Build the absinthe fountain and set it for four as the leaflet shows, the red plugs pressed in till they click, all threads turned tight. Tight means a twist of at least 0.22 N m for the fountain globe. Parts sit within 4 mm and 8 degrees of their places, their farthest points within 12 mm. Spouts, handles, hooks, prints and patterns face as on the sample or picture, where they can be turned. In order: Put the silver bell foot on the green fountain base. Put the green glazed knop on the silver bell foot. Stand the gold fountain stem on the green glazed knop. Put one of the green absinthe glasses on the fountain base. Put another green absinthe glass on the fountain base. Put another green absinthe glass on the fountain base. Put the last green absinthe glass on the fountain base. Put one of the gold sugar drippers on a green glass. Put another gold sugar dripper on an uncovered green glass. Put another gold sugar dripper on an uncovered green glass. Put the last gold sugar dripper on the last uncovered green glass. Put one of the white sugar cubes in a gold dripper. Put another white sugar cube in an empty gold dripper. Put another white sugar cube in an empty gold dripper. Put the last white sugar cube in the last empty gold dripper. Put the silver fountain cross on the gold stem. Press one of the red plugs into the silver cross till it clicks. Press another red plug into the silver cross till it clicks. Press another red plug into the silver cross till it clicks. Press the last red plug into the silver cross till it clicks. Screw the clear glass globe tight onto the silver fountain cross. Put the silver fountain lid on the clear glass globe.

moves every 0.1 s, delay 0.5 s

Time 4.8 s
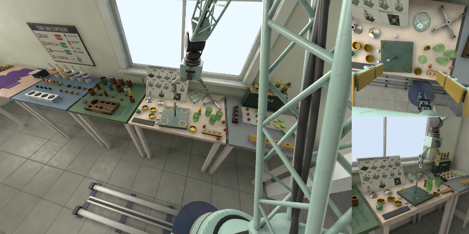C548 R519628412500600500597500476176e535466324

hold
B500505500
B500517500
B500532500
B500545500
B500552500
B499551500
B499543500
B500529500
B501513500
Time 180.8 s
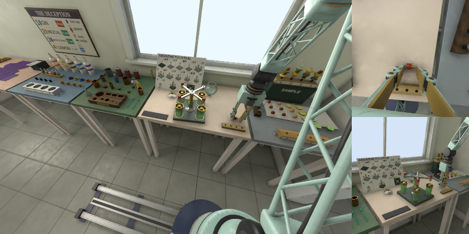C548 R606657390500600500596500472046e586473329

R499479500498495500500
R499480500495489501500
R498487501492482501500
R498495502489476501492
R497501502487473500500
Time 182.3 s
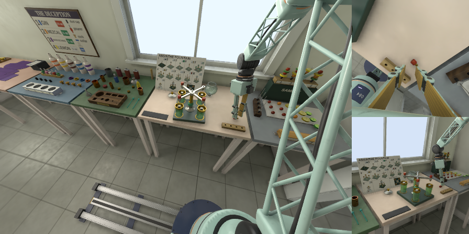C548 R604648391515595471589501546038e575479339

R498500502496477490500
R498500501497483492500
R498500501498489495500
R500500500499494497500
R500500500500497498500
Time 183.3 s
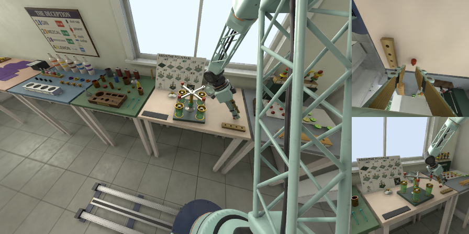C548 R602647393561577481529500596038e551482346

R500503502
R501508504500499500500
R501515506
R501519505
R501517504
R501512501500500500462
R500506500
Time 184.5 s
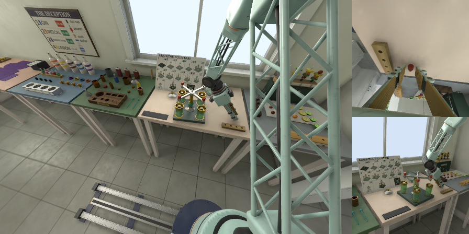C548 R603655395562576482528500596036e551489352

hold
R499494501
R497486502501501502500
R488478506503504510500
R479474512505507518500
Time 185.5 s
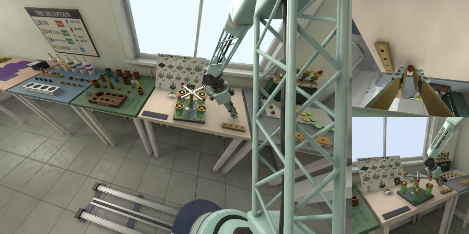C548 R601651396558579483529499596020e552484347

R469469518513509526500
R470469518514508525500
R471470518514508524500
R472471517514508523500
R474472517514508521500
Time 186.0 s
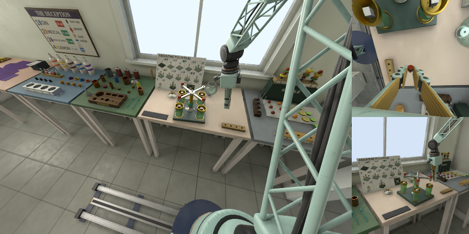C548 R585635405519598492543500590020e561468329

R475473516514507520500
R475474515514507519500
R476475515515507519500
R477475514515506518500
R478476514515506517500
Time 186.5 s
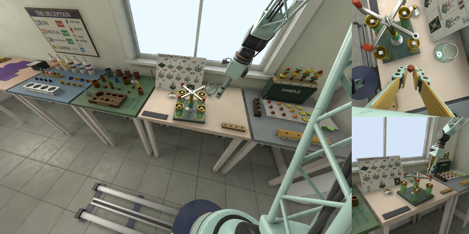C548 R570620414480597514556500583020e569460315

R480485513513506515500
R484496511511505512500
R490507507508503508500
R496513503
R499512501501500502500
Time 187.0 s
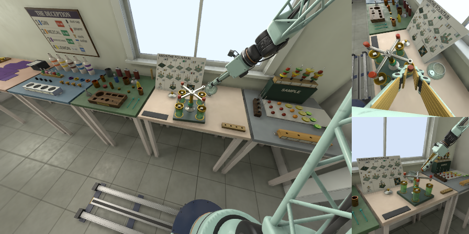C548 R558608420458583537566499576020e572455306

R499508500
hold
hold
R500500500
hold
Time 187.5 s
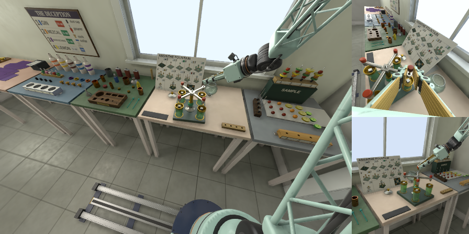C548 R550604426447565555572499570020e574457309

hold
hold
R500505500
R500510500
R500512500
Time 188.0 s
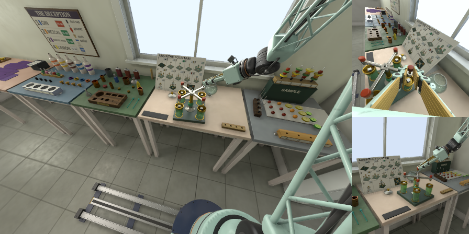C548 R550607426446564555571500570020e575458311

R500511500
R501509500499500502500
R501508501497500503500
R501504500
R500501500499500501500
hold
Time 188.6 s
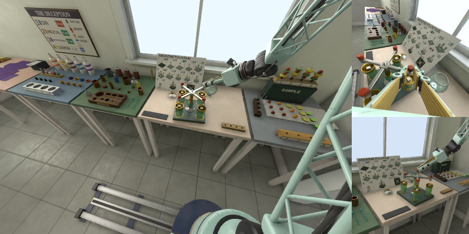C548 R550611426446564555571500570020e576460313

hold
hold
R502505501497500504500
R503510502494500508500
R503514504494500508500
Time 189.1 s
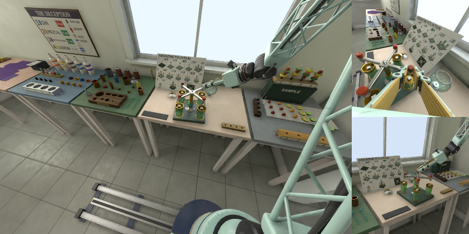C548 R550613426444564553571504570020e578462317

R500514503497500506500
R499513503498501502500
R498514503499501500500
R498513502498501499500
hold
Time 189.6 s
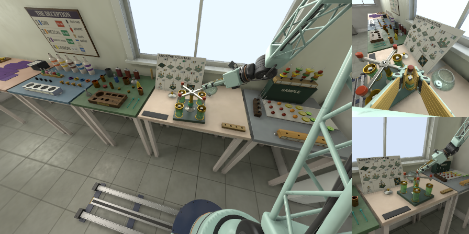C548 R551616426440563549571513570020e580464319

hold
R500502501500501494500
R500493500503500491500
R498489499505500488500
R497488498506500489500
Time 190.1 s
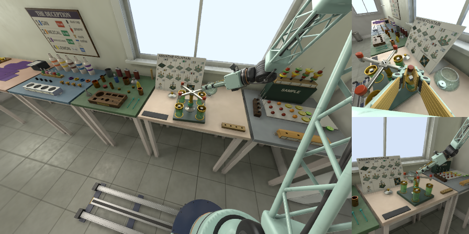C548 R550617427436559549570518570020e584469325

R498489498505499493500
R499491499
R499495500
R500497500
hold
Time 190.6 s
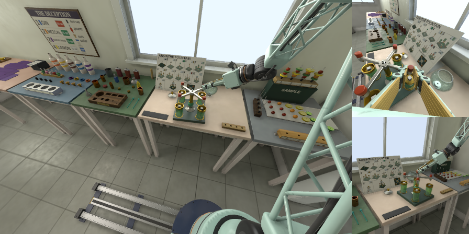C548 R550614426444564553572506570020e579464319

R500499500500501501500
hold
hold
hold
R501502500
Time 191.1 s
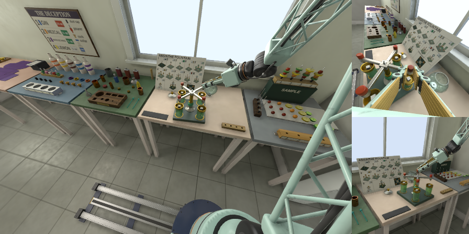C548 R550611426447565555571499570020e576460314

R501504499500500501512
R501504499
R500503500
hold
hold
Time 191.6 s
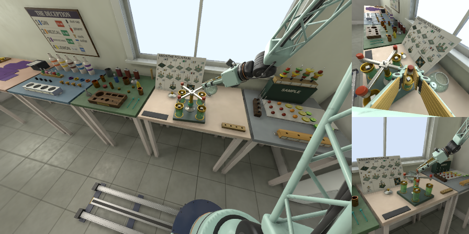C548 R550611426447565555571499570020e576460314

hold
hold
hold
R500493500
R500484500
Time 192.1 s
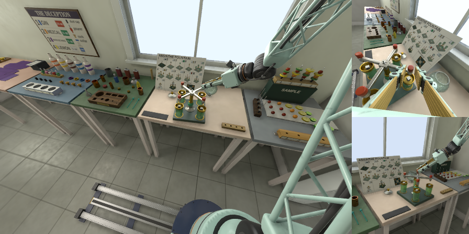C548 R550613426446564555571500570032e576461315

R501471501499500499500
R503464504497499498500
R506471511494497495500
R510485519491495491500
R512496524490494489500
R514502525490494488500
R515509526489494487500
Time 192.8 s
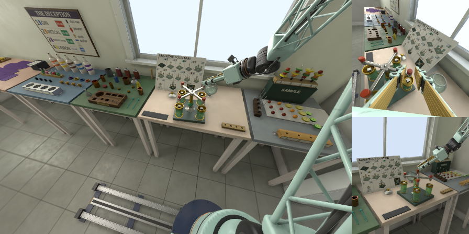C548 R550605426447565554572500570032e575458311

R516515529489494486540
R518520531489494484540
R519526533488493482540
R519531536488492480540
R520532537488492479540
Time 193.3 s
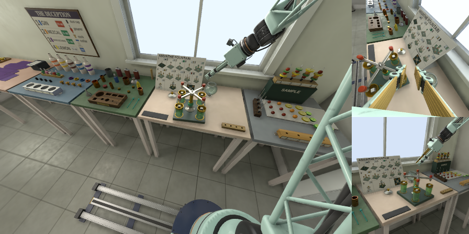C548 R556599436455581537564501577032e572458312

R519533533490493480540
R516534528492494482540
R510529518495496487529
R504523509498498493500
R500515502
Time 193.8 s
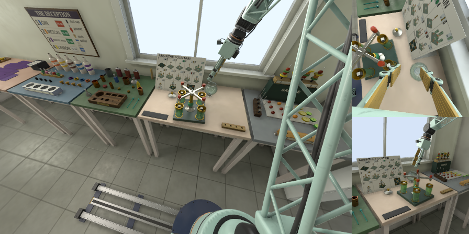C548 R566610453478597512553501585080e569474335

R499509499
R499505499501500499500
hold
hold
hold
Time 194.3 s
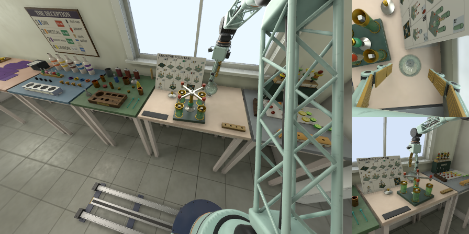C548 R572624463499600499547501588130e563493356

R500501500
R499505499
R499512499
R500521499
R500528500
R500531500
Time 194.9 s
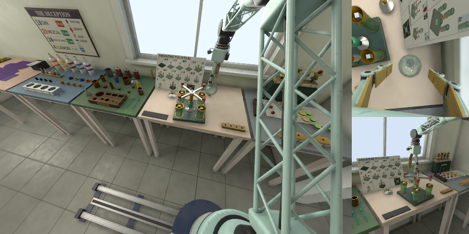C548 R572626463500600500547500588130e563494356

R500529500
R500523499
R500517500501500500472
R500508500
R500504500
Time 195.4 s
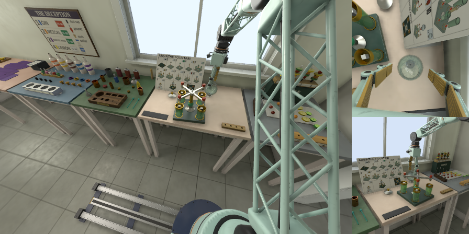C548 R572634463500600499547500588130e563496358

hold
hold
hold
hold
R500500500500500500494
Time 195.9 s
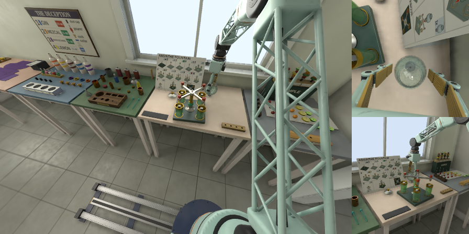C548 R571644463500600500547500588129e563500361

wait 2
R500492500
R499482499500499500500
R495466495500494500500
R490454491500489500500
R485449484500483500500
R482450481499479500500
R480451479499476500500
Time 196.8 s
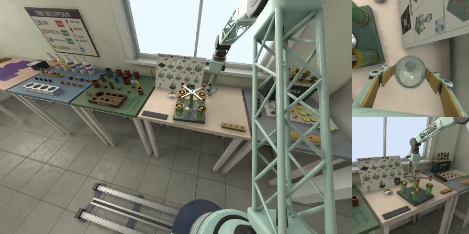C548 R571643463500600500547500588107e563500361

R480451480499476500500
R480451479498476500500
R480451479498476500500
R479452478498475500500
R477454476499473501500
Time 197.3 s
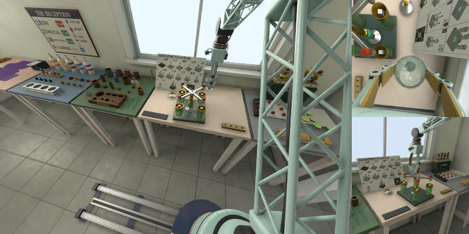C548 R565620456500600501521499598107e559487350

R475461474499471501500
R473469472499469500500
R472480472499467500500
R472488471498467500500
R472498472498468501500
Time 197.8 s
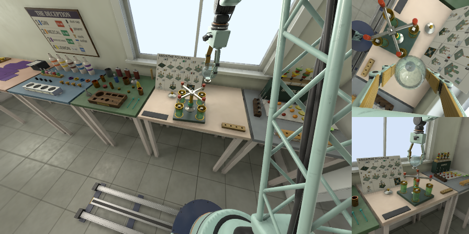C548 R555598446501600501481499598107e553472334

R472504471498468501500
R472510471499467501500
R473510472499468500500
R476509475499472500500
R481508480499477501500
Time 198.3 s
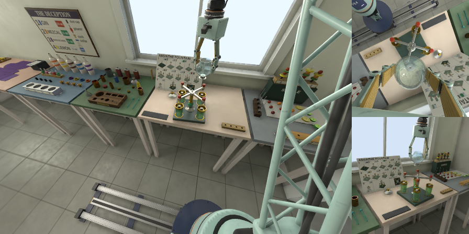C548 R540584430501600501427500568107e547461319

R489508487499486501500
R495509494499494501500
R499507499
R500504500
R500501500
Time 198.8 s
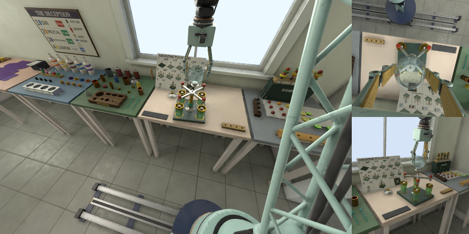C548 R527589416501600501402501519107e542456309

R500500500
hold
hold
hold
R500503500
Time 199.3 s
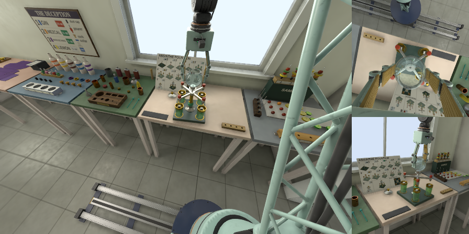C548 R525592414500600500401500510107e541456309

R500506500
R500509500
R500508500
R500507500
R500506500
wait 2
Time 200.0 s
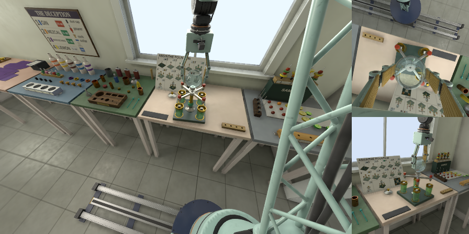C548 R525594414500600500401500510107e541456309

R500500501
hold
R500500501500503500500
R500500501500517500500
R500500501500533500500
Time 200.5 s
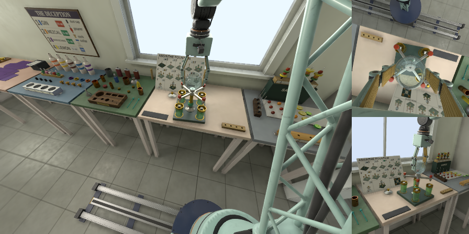C548 R525598414500600500401500510107e540457311

R500500501500541500500
R500500501500542500500
R500500501500543500500
R500500501500543500500
R500500501500543500500
R500500501500543500500
R500500500500543500500
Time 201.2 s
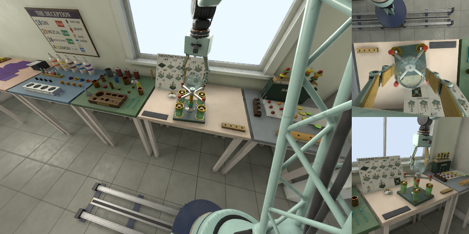C548 R525598414500600500412500547107e540457311

R500500500500543500500
R500500500500543500500
R500500500500542500500
R500500500500542500500
R500500500500542500500
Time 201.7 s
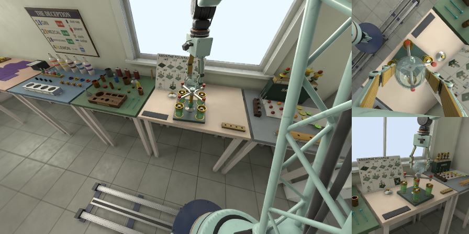C548 R525598414500600500463500593107e540457311

R500500500500542500500
R500500500500542500500
R500500500500542500500
R500500500500542500500
R500500500500542500500
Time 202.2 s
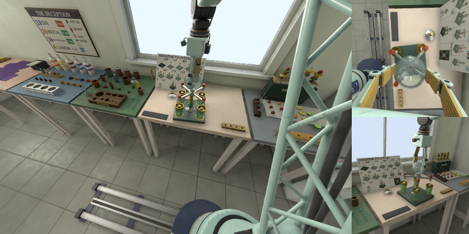C548 R525598414500600500539500592107e540457311

R500500500500542500500
R500500500500542500500
R500500500500542500500
R500500500500543500500
R500500500500542500500
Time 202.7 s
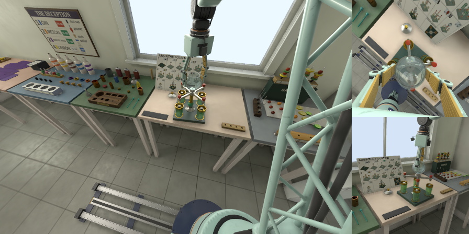C548 R525598414500600500595500531107e540457311

R500500500500542500500
R500500500500542500500
R500499500500543500500
R500499500500542500500
R500499500500542500500
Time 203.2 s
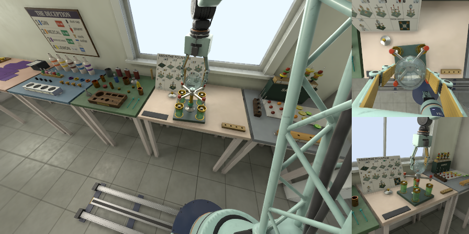C548 R525598414500600500590500455107e540457311

R500499500500542500500
R500499500500541500500
R500499500500541500500
R500499500500542500500
R500499500500542500500
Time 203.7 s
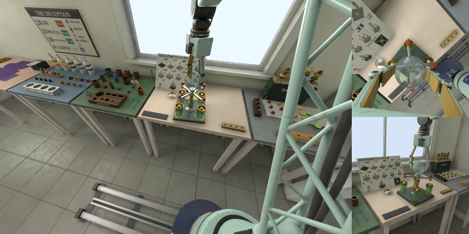C548 R525598414500600500532500405107e540457311

R500499500500542500500
R500499500500542500500
R500499501500542500500
R500499501500533500500
R500499501500516500500
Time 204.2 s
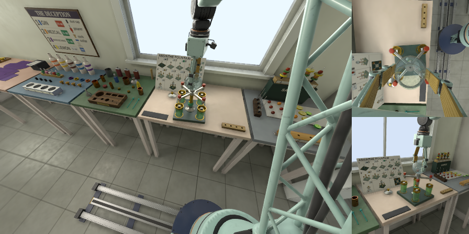C548 R525598414500600500458500409107e540457311

R500499501500504500500
hold
hold
R500500501500500500515
hold
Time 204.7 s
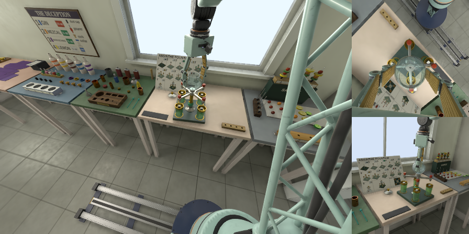C548 R525598414500600500408500461107e540457311

hold
R500500500500500500500
R500500499500491500500
R500500499500474500500
R500500500500461500500
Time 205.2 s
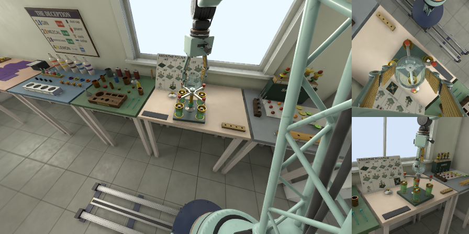C548 R525598414500600500406500465107e540457311

R500500501500457500500
R500500500500457500500
R500500500500458500500
R500500500500457500500
R500500500500457500500
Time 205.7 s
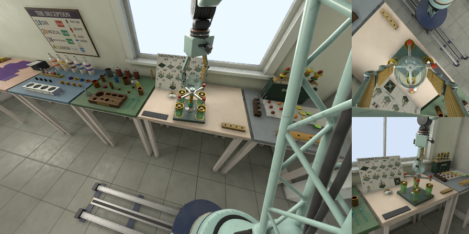C548 R525598414500600500413500450122e540457311

R500500500500457500500
R500500500500458500500
R500500500500458500500
R500500500500458500500
R500500500500458500500
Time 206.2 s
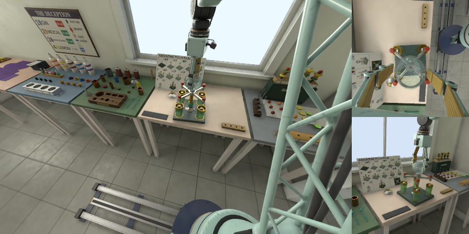C548 R525598414500600500474500403122e540457311

R500500500500458500500
R500500500500457500500
R500500500500457500500
R500500500500457500500
R500500499500458500500
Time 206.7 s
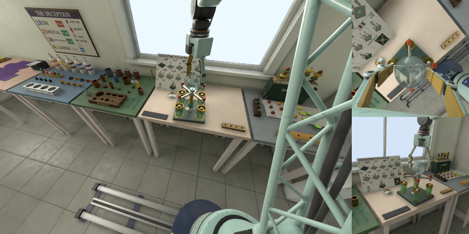C548 R525598414500600500550500413122e540457311

R500500500500458500500
R500500500500458500500
R500500500500457500500
R500500500500457500500
R500500500500458500500
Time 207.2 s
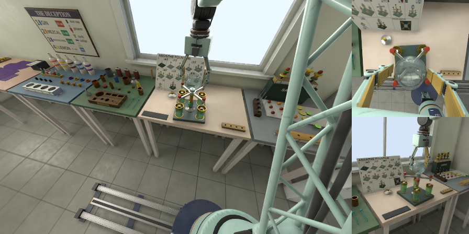C548 R525598414500600500596500473122e540457311

R500500500500458500500
R500500500500458500500
R500500500500457499500
R500500500500457499500
R500500500500458500500
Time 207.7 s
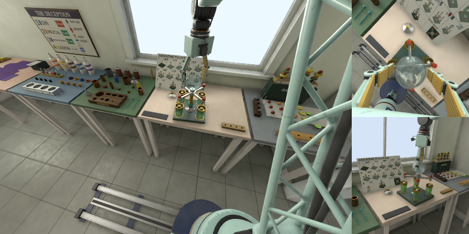C548 R525598414500600500587500549122e540457311

R500500500500458500500
R500500500500457500500
R500499500500457500500
R500500501500458500500
R500500500500458500500
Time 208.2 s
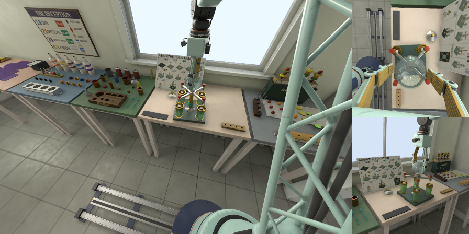C548 R525598414500600500527500596122e540457311

R500500500500458500500
R500500500500458500500
R500500500500457500500
R500500500500457500500
R500500500500461501500
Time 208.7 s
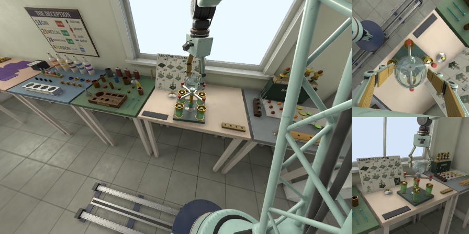C548 R525598414500600500452500588122e540457311

R500500500500475501500
R500500500500491500500
hold
R500500500500501500480
hold
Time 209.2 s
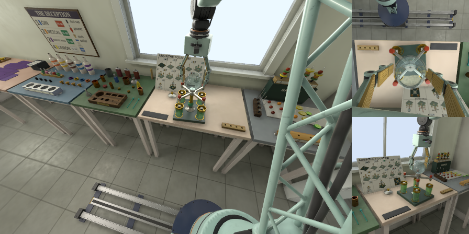C548 R525598414500600500404500528122e540457311

hold
hold
hold
hold
R500500500500500500495
